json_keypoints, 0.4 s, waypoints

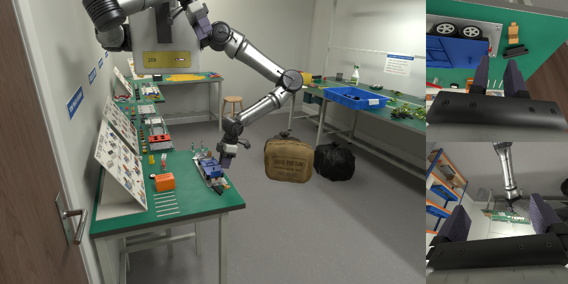R 207 166 647, 16 43 -89, -95 -16 -25, 94. L 270 241 103, 11 -22 -97, 97 21 6, 26. Base. Camera 1332 155 674, -92 3 -40, 4 100 -1
{"right": {"points": [187.6, 114.5, 753.5, 261.1, 175.1, 660.9, 152.3, 156.5, 632.5]}, "left": {"points": [256.7, 266.6, 219.9, 292.1, 245.5, 104.9, 247.5, 235.7, 102.1]}, "base": [0.0, 0.0, 0.000]}

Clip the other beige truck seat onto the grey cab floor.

{"right": {"points": [187.2, 114.6, 753.7, 260.8, 175.2, 661.1, 151.9, 156.6, 632.7]}, "left": {"points": [286.3, 282.8, 180.1, 322.8, 262.9, 65.3, 282.5, 241.1, 65.4]}, "base": [-0.2, -0.1, 0.000]}
